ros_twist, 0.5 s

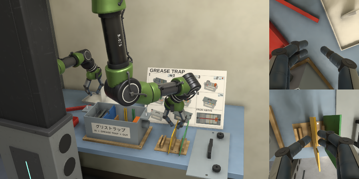R 410 -321 107, 12 -1 -99, 8 -100 2, 14, tips 0 -16 145, 12 16 146, -12 16 147. L 553 212 133, -4 14 -99, 82 -56 -11, 28, tips 0 23 146, 12 -22 147, -12 -22 147. Base. Camera -701 -666 831, 82 40 -42, 41 -91 -6

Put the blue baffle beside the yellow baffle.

right_twist: {linear: {x: 0.045, y: 0.208, z: 0.089}, angular: {x: -0.08, y: -0.02, z: 0.00}}
right_gripper: {position: 0.022}
right_thumb: {thumb_x: 0.000, thumb_y: 0.000, thumb_z: 0.000}
right_index: {index_x: 0.000, index_y: 0.000, index_z: 0.000}
right_middle: {middle_x: 0.000, middle_y: 0.000, middle_z: 0.000}
left_twist: {linear: {x: 0.000, y: 0.000, z: 0.000}, angular: {x: 0.00, y: 0.00, z: 0.00}}
left_gripper: {position: 0.029}
left_thumb: {thumb_x: 0.000, thumb_y: 0.000, thumb_z: 0.000}
left_index: {index_x: 0.000, index_y: 0.000, index_z: 0.000}
left_middle: {middle_x: 0.000, middle_y: 0.000, middle_z: 0.000}
cmd_vel: {linear: {x: 0.000, y: 0.000}, angular: {z: 0.000}}
